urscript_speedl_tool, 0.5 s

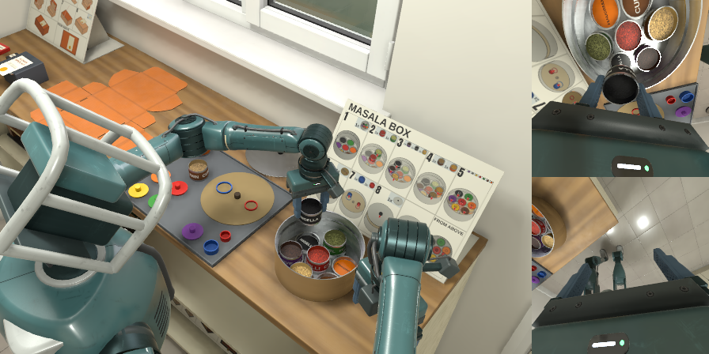R 184 745 439, 0 100 0, 43 0 -90, 110. L 105 901 841, 0 100 0, -95 1 -31, 55. Base. Camera 1035, 0 69 73, 100 0 0

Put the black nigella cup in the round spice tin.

speedl(in_tool([0.000, 0.000, 0.000, 0.00, 0.00, 0.00]), a=5) # right
rq_move(0) # right
speedl(in_tool([0.003, -0.001, 0.135, -0.01, 0.01, 0.00]), a=5) # left
rq_move(141) # left
set_base([0.000, 0.000, 0.000])
